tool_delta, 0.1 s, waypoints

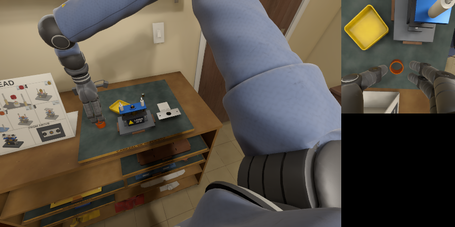R -335 489 494, 1 100 -1, 33 -2 -94, 48, tips 0 -36 176, 15 35 178, -15 35 178. Base. Camera 588, 0 70 71, 100 0 0

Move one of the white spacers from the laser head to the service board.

R567525421502499500501t500500500i500500500m500501500 B500500500
